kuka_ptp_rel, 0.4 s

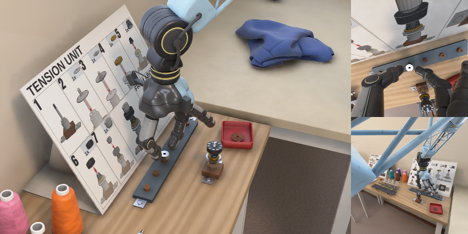R joints 43 58 51 102 122 -51 -24, 725 -82 55, 0 0 -100, -50 -87 0, 27, tips 0 -27 176, 30 124 157, 0 24 178, -30 124 157. Torso joints 480. Camera 532 808 778, 15 -80 -58, -98 -20 2

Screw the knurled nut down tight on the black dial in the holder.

PTP_REL {A1 -0.47, A2 0.91, A3 -0.84, A4 -0.11, A5 -0.93, A6 0.81, A7 0.56}
GRIP(26.6)
SET_middle({middle_x 0.0, middle_y -1.0, middle_z 0.0})
